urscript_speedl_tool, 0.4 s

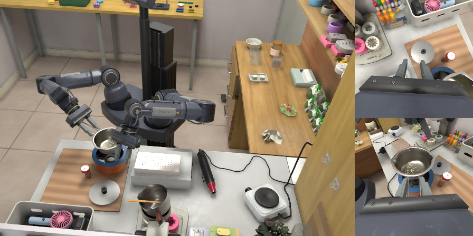R -349 993 1066, 71 54 -45, -55 4 -84, 33. L -198 979 881, -24 87 -43, -87 0 49, 34. Base. Camera 1165, 2 65 76, 100 -3 0

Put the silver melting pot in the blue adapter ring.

speedl(in_tool([-0.007, 0.000, 0.003, 0.00, 0.00, 0.00]), a=5) # right
rq_move(201) # right
speedl(in_tool([0.000, 0.000, 0.000, 0.00, 0.00, 0.00]), a=5) # left
rq_move(176) # left
set_base([0.000, 0.000, 0.000])
